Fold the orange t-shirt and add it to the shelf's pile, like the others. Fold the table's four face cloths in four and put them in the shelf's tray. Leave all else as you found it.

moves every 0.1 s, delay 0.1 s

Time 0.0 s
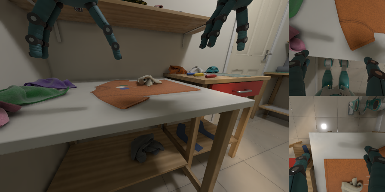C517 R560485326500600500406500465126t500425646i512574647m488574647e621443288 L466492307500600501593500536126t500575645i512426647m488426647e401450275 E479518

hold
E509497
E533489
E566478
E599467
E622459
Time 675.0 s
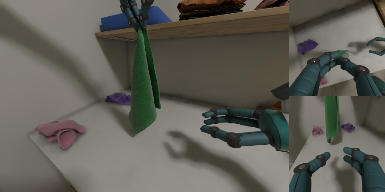C524 R541537299424534555558500581030t500476646i512523647m488523647e597530195 L498478328523591533565511425000t500507646i512497647m488496647e411436305 E526524

hold
hold
hold
hold
hold
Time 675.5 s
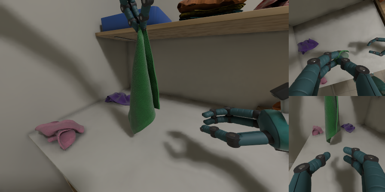C524 R541537299424534555558500581030t500476646i512523647m488523647e597530195 L498478328523591533565511425000t500507646i512497647m488496647e411436305 E526524

hold
hold
hold
hold
hold
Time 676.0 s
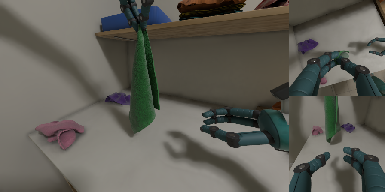C524 R541537299424534555558500581030t500476646i512523647m488523647e597530195 L498478328523591533565511425000t500507646i512497647m488496647e411436305 E526524

hold
hold
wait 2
R496501502500500501500t500505500i500495500m500495500
R492501504501501502500t500504499i500497499m500497499
R488501506502501502500t500503500i500496500m500496500
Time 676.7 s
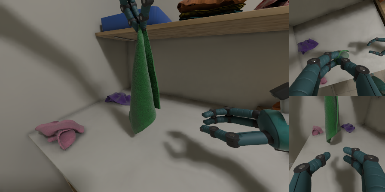C524 R539537300423533555558500581026t500478646i512521647m488521647e596531195 L498478328523591533565511425000t500507646i512497647m488496647e411436305 E526524

R485501507502502502500t500503499i500497499m500497499
R483500509502502503500t500505499i500495499m500495499
R482501510502502503500t500501500i500499500m500499500
R482501511502502503500t500504499i500497499m500497499
R483501511503502503500t500498501i500501501m500501501
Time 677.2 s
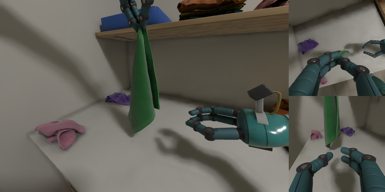C524 R531538305424527559561500579017t500482645i512517646m488517646e590535199 L498478328523591533565511425000t500507646i512497647m488496647e411436305 E526524

R483501511503502503500
R483501511502502503500
R484500512502502502500
R486500513501501501500
R488500514
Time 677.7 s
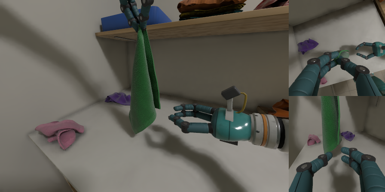C524 R522538311425521562564500577020t500481646i512518647m488518647e583538204 L498478328523591533565511425000t500507646i512497647m488496647e411436305 E526524

R490500514
R493500512
R495500509
R498500505
hold
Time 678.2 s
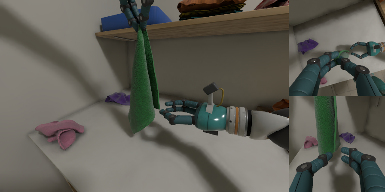C524 R517538317424521562563500577020t500481646i512518647m488518647e580537210 L498478328523591533565511425000t500507646i512497647m488496647e411436305 E526524

hold
hold
hold
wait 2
R499500501
R498500503
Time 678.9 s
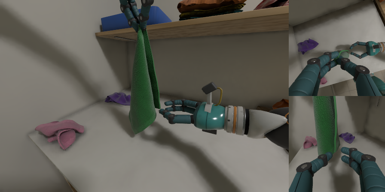C524 R517538317424521562564500577020t500481646i512518647m488518647e580537210 L498478328523591533565511425000t500507646i512497647m488496647e411436305 E526524

R496500505
R495500507
R494500508
R494499507
R495499507
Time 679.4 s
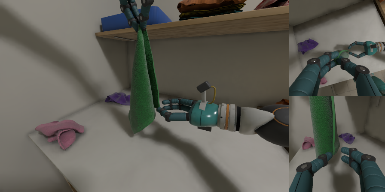C524 R515538321424521562563500577020t500481646i512518647m488518647e578536213 L498478328523591533565511425000t500507646i512497647m488496647e411436305 E526524

R495500507
R496500506
R497499504
hold
hold
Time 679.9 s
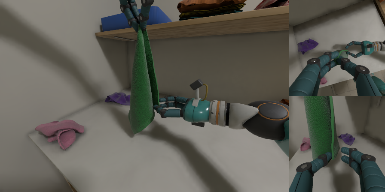C524 R513537324424521562563500577020t500481646i512518647m488518647e577536216 L498478328523591533565511425000t500507646i512497647m488496647e411436305 E526524

hold
hold
hold
hold
hold
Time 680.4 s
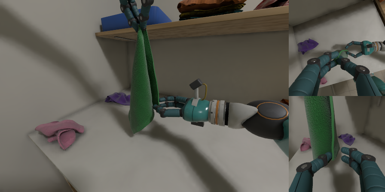C524 R513537324424521562563500577020t500481646i512518647m488518647e577536216 L498478328523591533565511425000t500507646i512497647m488496647e411436305 E526524

hold
hold
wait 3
Rt500505500i500494500m500494500
hold
Rt500505500i500494500m500494500
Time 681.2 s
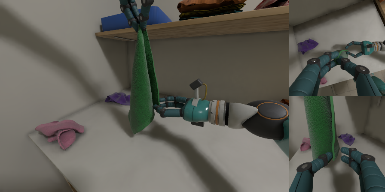C524 R513537324424521562564500577013t500484646i512514647m488515647e577536216 L498478328523591533565511425000t500507646i512497647m488496647e411436305 E526524

Rt500505500i500494500m500494500
Rt500505500i500494500m500494500
Rt500505500i500494500m500494500
Rt500505500i500494500m500494500
Rt500505500i500494500m500494500
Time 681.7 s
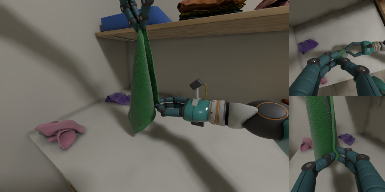C524 R513537324424521562564500577000t500490646i512507647m488507647e577536216 L498478328523591533565511425000t500507646i512497647m488496647e411436305 E526524

Rt500506499i500493499m500493499
Rt500503499i500496499m500496499
Rt500507497i500493497m500493497
Rt500511495i500490496m500491496
Rt500514494i500488495m500489495
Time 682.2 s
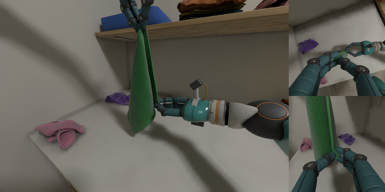C524 R513537324424521562564500577000t500490647i512505648m488505648e577536216 L498478328523591533565511425000t500507646i512497647m488496647e411436305 E526524

hold
Ri500489495
hold
hold
hold
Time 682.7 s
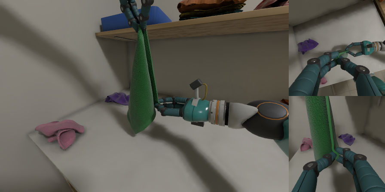C524 R513537324424521562564500577000t500491647i512505648m488505648e577536216 L498478328523591533565511425000t500507646i512497647m488496647e411436305 E526524

hold
hold
hold
hold
hold
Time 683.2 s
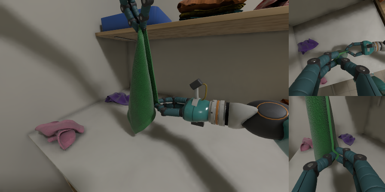C524 R513537324424521562564500577000t500491647i512505648m488505648e577536216 L498478328523591533565511425000t500507646i512497647m488496647e411436305 E526524

hold
R502498498499500499500 L498501499501502499500
R505495494498500497500 L496503499501505499500
R508492491496499494500 L494505498501508498500
R509490489495498493500 L493507498501509498500
R510488488494498492500 L492508498501511498500
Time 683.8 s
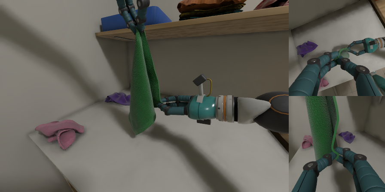C524 R516534320426530560562500578000t500491647i512505648m488505648e583533216 L496480327529590532557511418000t500507646i512497647m488496647e405438303 E526524

R511487487493498491500 L492509497501512498500
R510487486493498491500 L492509496501512497500
R509487486493498491500 L492509496501512497500
R509487487493498491500 L491510497502512498500
R509487487493498491500 L492510497502512498500
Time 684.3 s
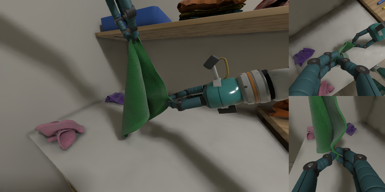C524 R521528312431550552559499580000t500491647i512505648m488505648e593524218 L492485325539588527537512408000t500507646i512497647m488496647e395441299 E526524

R508487487493498491500 L492510496501512497500
R507487488493498491500 L492509495501512497500
R506488488493498491500 L492510495502512498500
R506488488493498491500 L492510495501512498500
R506488488494498491500 L493510495501512497500
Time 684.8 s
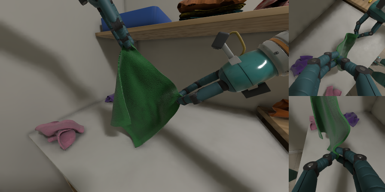C524 R525522305439567542556500583000t500491647i512504648m488505648e599513224 L488491322549585519516513402000t500507646i512497647m488496647e387444293 E526524

R505488488495498490500 L493510495500513496500
R504488488495498489500 L493511495499513496500
R504487488495498489500 L492511495499513496500
R504488488496498489500 L492511495499513496500
R503489488496498489500 L493511494499514496500
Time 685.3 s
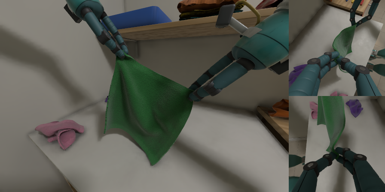C524 R528516298453582534553495585000t500491647i512504648m488505648e602502230 L484497319558581505492512401000t500506646i512497647m488496647e381446288 E526524

R503488488495499489500e502476513 L493511494499514496500
R503488489495499489500e500475513 L493511494499513496500
R502489489496498489500 L493512493499513496500
R501489489496498490500 L493512493499513496500
R500490489495498490500 L494511493499513496500
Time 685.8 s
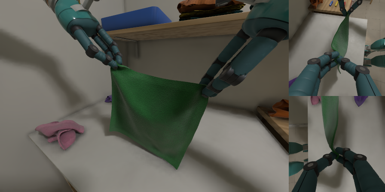C524 R530511291471592526549492587000t500491647i512504648m488505648e602490237 L480503315563577489469512406000t500506646i512497647m488496647e378448286 E526524

R500491491496498490500e498475512 L495510494500512496500
R500493493497499492500e500475508 L496508495500509497500
R501494495498500495500e500481505 L497506496499507498500
R500496497499500498500e500490502 L498503498
hold
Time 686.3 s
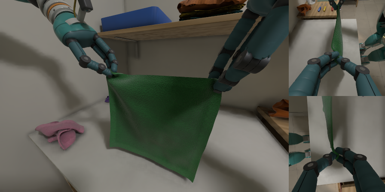C524 R531507288482596521546490588000t500491647i512504648m488505648e601480241 L478507313564573478455512411000t500506646i512498647m488496647e378450287 E526524

hold
hold
hold
hold
hold
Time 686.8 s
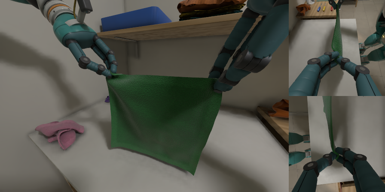C524 R531507288482596521546490588000t500491647i512504648m488505648e601480241 L478507313564573478455512411000t500506646i512498647m488496647e378450287 E526524

hold
hold
hold
hold
hold
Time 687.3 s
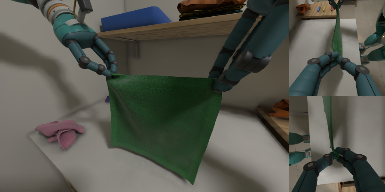C524 R531507288482596521546490588000t500491647i512504648m488505648e601480241 L478507313564574478455512411000t500506646i512498647m488496647e378450287 E526524

hold
hold
hold
hold
hold
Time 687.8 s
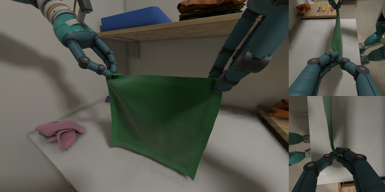C524 R531507288482596521546490588000t500491647i512504648m488505648e601480241 L478507313564574478455512411000t500506646i512498647m488496647e378450287 E526524

hold
hold
hold
hold
hold
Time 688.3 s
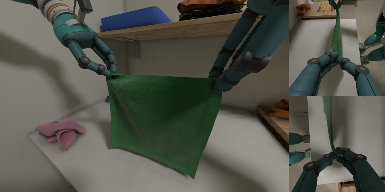C524 R531507288482596521546490588000t500491647i512504648m488505648e601480241 L478507313564574478455512411000t500506646i512498647m488496647e378450287 E526524

hold
hold
hold
hold
hold
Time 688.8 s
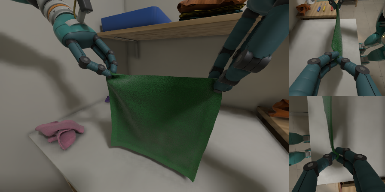C524 R531507288482596521546490588000t500491647i512504648m488505648e601480241 L478507313564574478455512411000t500506646i512498647m488496647e378450287 E526524

hold
hold
hold
R502501503 L502501503
R504503507499500500500 L504502506
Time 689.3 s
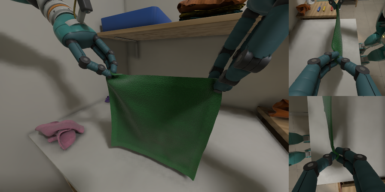C524 R531507288482596521546490588000t500491647i512504648m488505648e601480241 L478507313564573478455512411000t500506646i512498647m488496647e379451287 E526524

R505505511 L505504510500501501500e509502510
R506505513499500500500 L506506514
R508506514499500500500 L508507515499500500500
R508508515499500500500 L507508515499500501500
R507508516499500500500 L507508516
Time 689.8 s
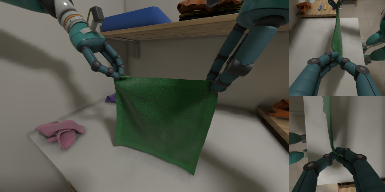C524 R534511295482597518546492588000t500491647i512504648m488505648e600481241 L482511320563574477454511412000t500506646i512498647m488496647e384454293 E526524

R507508515499500500500 L507508516
R508509514499500500500 L507509514499500500500
R508510514 L507510514
R507510514 L507511514
R507511514 L506511514
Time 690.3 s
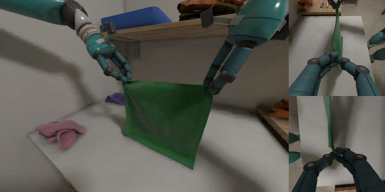C524 R538516303482597516546494589000t500491647i512504648m488505648e598483242 L486516328563574476454510412000t500506646i512498647m488496647e390459299 E526524

R507512513 L506512513
R506513513 L506513512
R506513513 L506514512
R506513512 L506514513
R506514511 L506514512
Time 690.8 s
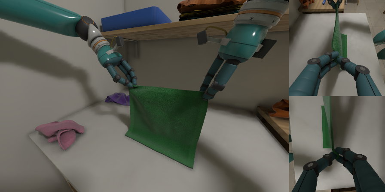C524 R541523311482597517546494589000t500491647i512504648m488505648e597485243 L489523335563574476454510412000t500506646i512498647m488496647e396464304 E526524

R506515511 L505514511e511506507
R506514511 L505514511
R506514511 L506513511501500500500
R505514511501500500500 L505514511
R505515510 L504515511501500500500
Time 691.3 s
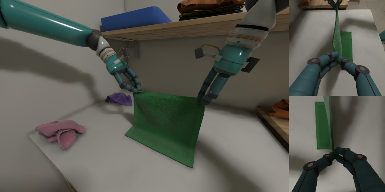C524 R544531317481597517546493589000t500491647i512504648m488505648e594488244 L492531342563574476454510412000t500506646i512498647m488496647e402469307 E526524

R505515510501500499500 L505515510
R505515510 L505515510501499500500
R505515509501500500500 L505515510
R506516509 L505516510501500500500
R505516509501500499500 L504516509
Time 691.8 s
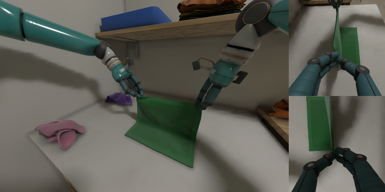C524 R547539322482597518546492588000t500491647i512504648m488505648e592491245 L495539347563574477455511412000t500506646i512498647m488496647e408475310 E526524

R504516509 L504517509501500499500
R504515508 L504516508
R504514507501500500500 L503514507501500500500
R503511506 L502511506
R502509504 L502509504501500500500
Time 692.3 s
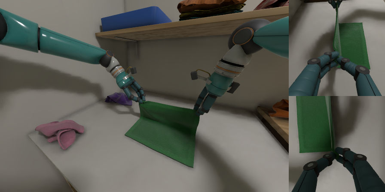C524 R549547327482597519546491588000t500491647i512504648m488505648e589494246 L497547351563574478455513412000t500506646i512498647m488496647e413481311 E526524

hold
hold
R500500500
L500500500
hold
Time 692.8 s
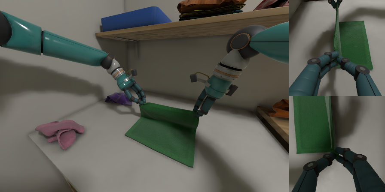C524 R549549327482597519546491588000t500491647i512504648m488505648e588494246 L497548352563574479455513412000t500506646i512498647m488496647e413482311 E526524

hold
hold
R499500498502500499500 L499500499501500499500
R497500495503500498500 L498500497503500498500
R495500492504500498500 L496500495504500498500e488495497
R493500491506500497500 L495500494505500498500
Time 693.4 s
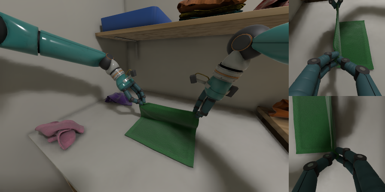C524 R548548325484596523546486588000t500491647i512504648m488505648e591496244 L496548351565574481455517412000t500506646i512498647m488496647e410481310 E526524

R493501489506500497500e511503490 L494500494506500497500
R492501488506500497500e511502490 L494501493507500496500
R492500489507500496500 L494501492507500496500
R492501488507500496500 L494501492507500497500
R493501489507500497500 L495500492507500497500
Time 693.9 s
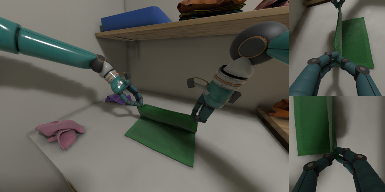C524 R544548319491593536545472585000t500491646i512504648m488505648e596498239 L493549347570571491457531415000t500506646i512498647m488496647e401480306 E526524

R494502489507499497500 L495501491507500496500
R494502489507499497500 L495502491507500496500
R494501489507500497500 L495501491506500497500
R494502489506500497500 L495502491505500497500
R494504489505500497500 L495504491505501497500
